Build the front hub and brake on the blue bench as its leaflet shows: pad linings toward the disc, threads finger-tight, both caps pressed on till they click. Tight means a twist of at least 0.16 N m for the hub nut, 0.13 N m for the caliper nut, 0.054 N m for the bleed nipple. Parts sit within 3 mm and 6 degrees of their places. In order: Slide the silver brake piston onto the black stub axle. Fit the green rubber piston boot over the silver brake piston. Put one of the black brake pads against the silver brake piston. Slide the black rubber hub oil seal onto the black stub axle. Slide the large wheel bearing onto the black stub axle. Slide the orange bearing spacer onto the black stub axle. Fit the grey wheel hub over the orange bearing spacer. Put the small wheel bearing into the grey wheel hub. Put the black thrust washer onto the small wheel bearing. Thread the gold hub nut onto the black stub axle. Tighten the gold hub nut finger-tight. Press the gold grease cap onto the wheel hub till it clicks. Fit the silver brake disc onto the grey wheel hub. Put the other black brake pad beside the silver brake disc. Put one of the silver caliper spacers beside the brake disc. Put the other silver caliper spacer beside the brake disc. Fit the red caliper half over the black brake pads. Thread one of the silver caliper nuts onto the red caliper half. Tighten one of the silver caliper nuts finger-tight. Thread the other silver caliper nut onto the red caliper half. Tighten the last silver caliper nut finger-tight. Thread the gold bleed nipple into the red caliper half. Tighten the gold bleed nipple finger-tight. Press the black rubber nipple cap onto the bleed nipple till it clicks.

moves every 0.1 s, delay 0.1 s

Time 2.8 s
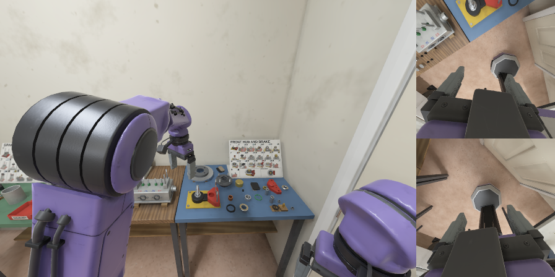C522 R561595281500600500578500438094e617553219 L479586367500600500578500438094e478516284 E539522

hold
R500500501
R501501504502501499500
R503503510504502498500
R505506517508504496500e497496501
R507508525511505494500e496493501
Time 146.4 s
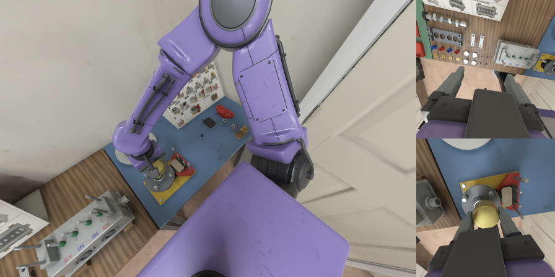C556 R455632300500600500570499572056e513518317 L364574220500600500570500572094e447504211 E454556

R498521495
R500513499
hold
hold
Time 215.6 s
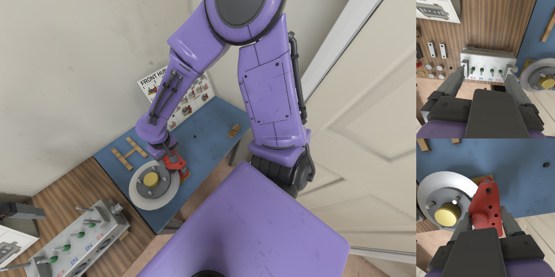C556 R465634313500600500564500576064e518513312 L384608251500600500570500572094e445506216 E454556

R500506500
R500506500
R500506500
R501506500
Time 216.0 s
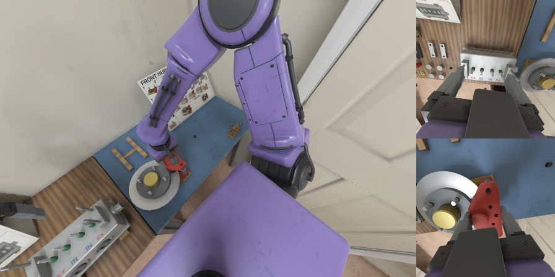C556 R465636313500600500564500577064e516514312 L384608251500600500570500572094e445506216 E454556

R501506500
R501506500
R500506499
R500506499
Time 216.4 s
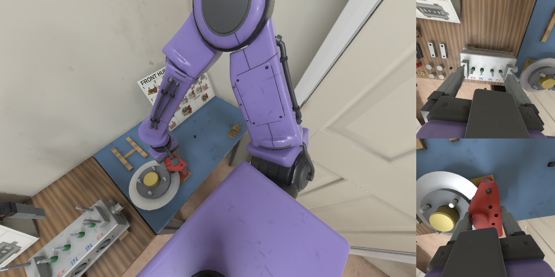C556 R466639313500600500564500576064e514515312 L384608251500600500570500572094e445506216 E454556

R500506500
R500505500
R500505500
R500505500
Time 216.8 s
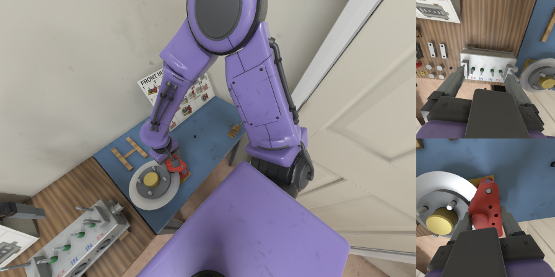C556 R465641313500600500564500577064e512516313 L384608251500600500570500572094e445506216 E454556

R501506500
R500505499
hold
hold
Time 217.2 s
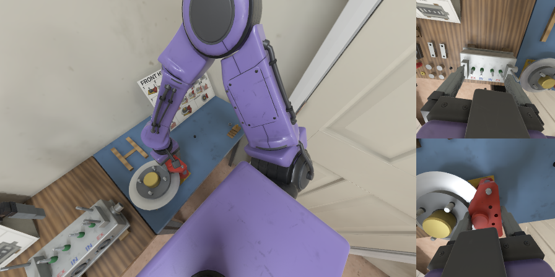C556 R465643313500600500564500576064e510517312 L384608251500600500570500572094e445506216 E454556

hold
hold
R501500500500500500514
R501500500500500500509
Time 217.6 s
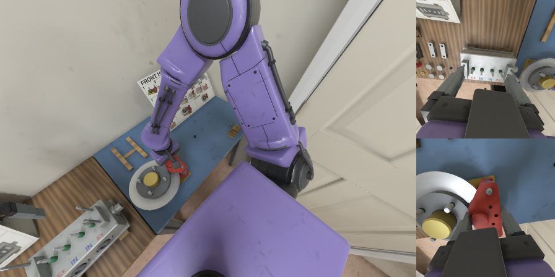C556 R465643313500600500564500576078e510517312 L384608251500600500570500572094e445506216 E454556

hold
hold
R500495500
R500484500
R501474501
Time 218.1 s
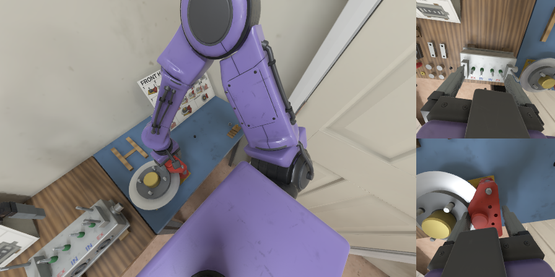C556 R466643313500600500564500576073e511517312 L384608251500600500570500572094e445506216 E454556

R504468504
R514473513500499500500e534489508
R526484526500498500500
R538497537500497500500
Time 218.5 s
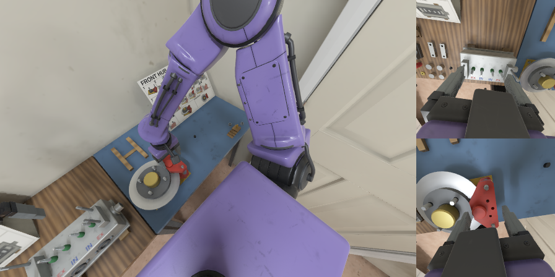C556 R468633316499600500564500577073e522512314 L384608251500600500570500572094e445506217 E454556

R545506544500496499500
R547511546500496499500
R548514547500496499500
R548515547500497500500e536511523
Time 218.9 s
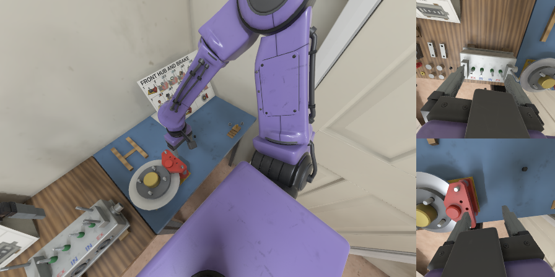C556 R482635329500600500561500580073e533514321 L384607251500600500570500572094e445506216 E454556

R548515547501497500500e538512522
R549515548501497500460
R549514548501496499460
R549514548501496499477
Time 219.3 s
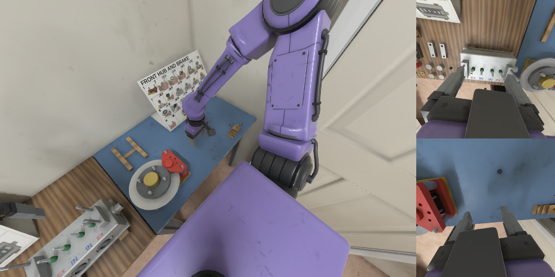C556 R497640345499600500558501582037e547518328 L384607251500600500570500572094e445506216 E454556

R548514548501496499500
R548515548501496499500e537521514
R549515548501496499500
R549515549
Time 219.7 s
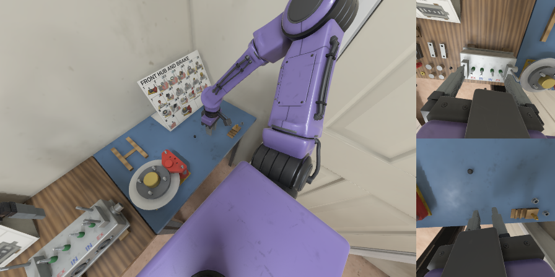C556 R513644360499600500554501584029e560525333 L384608251500600500570500572094e445506216 E454556

R550515548501497499500
R548515547501497500500e523522509
R546515546501496500500e520523509
R540516540
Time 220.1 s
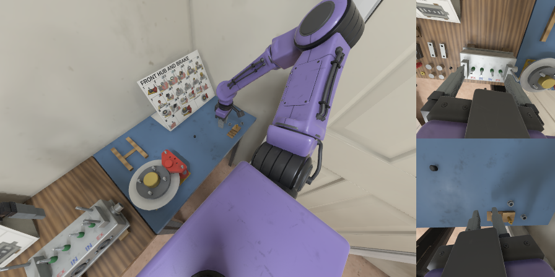C556 R529649376499600500550501586029e569533336 L384607251500600500570500572094e445506216 E454556

R530516530
R519512519
R510507510
hold
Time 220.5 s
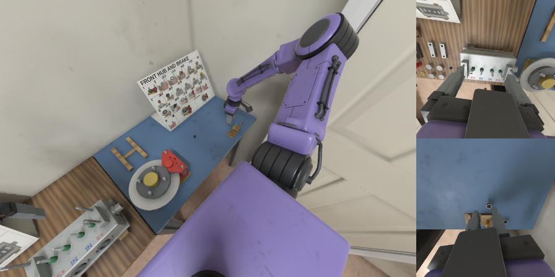C556 R538654385499600500549501587029e572538338 L384607251500600500570500572094e445506216 E454556

R501500501
hold
hold
R499507500
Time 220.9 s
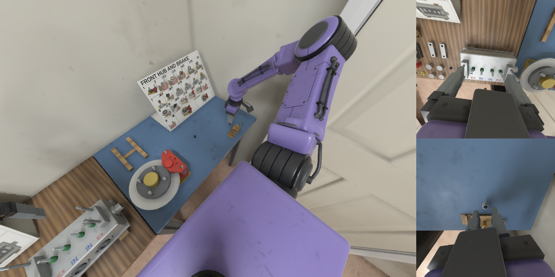C556 R539655386500600500549500587029e572538339 L384608251500600500570500572094e445506216 E454556

R499515500
R499522500
R499524500
R500521500
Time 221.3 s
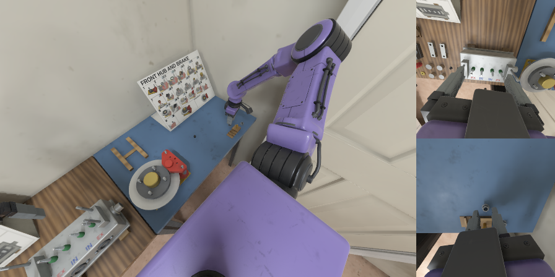C556 R539659386500600500549500587029e570542341 L384608251500600500570500572094e445506216 E454556

R500515500500500500500
R500508500
hold
hold
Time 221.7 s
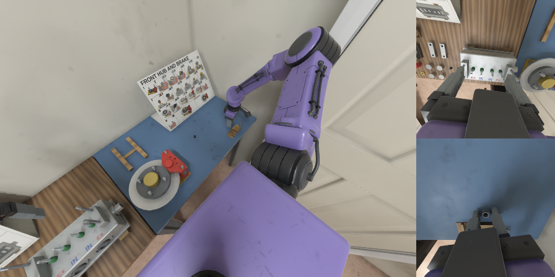C556 R539664386500600500549500587029e569544343 L384607251500600500570500572094e445506216 E454556

R500500500
hold
hold
R500500499500500500479
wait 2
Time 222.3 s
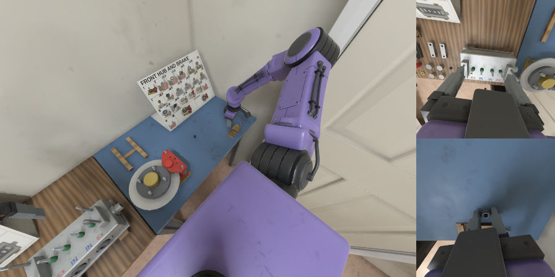C556 R539665386500600500549500587014e569544343 L384608251500600500570500572094e445506216 E454556

hold
R499494499500497500500e505498497
R496484497500491500500
R487476490500478500500
R473472480500462500500
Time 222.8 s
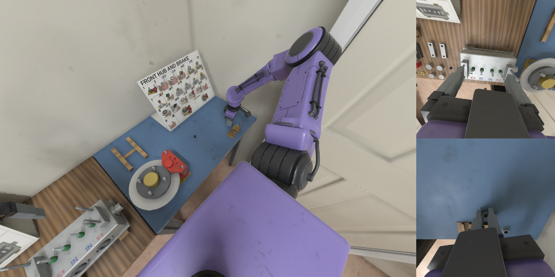C556 R538662385500600500544500590014e571542341 L384608251500600500570500572094e445506216 E454556

R460473470500449500500e503488492
R452476464500441500500e502492495
R449480461500438500500e500497498
R448482461500438500500e497501502
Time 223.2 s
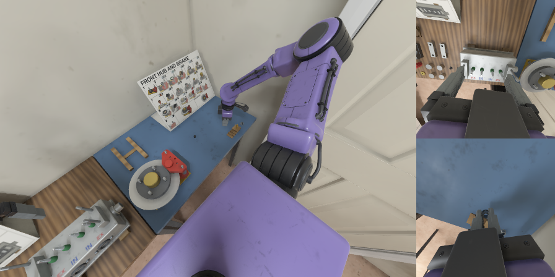C556 R525653376500600500489500599014e572539339 L384608251500600500570500572094e445506216 E454556

R448483460500438500500e493504505
R448483460500438500500e490505507
R448483460500438500500e485504508
R448483461500438501500
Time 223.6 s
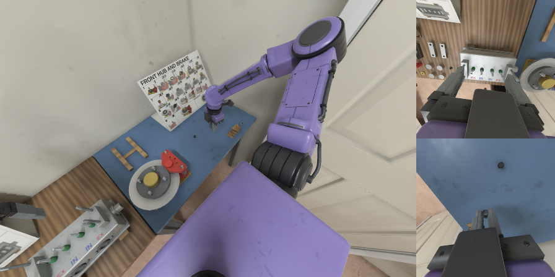C556 R508648363501600500426500568014e568540341 L384607251500600500570500572094e445506216 E454556

R448483461500438501500
R448483460499438501500
R448483460499438500500
R448483460499438500500e462500508
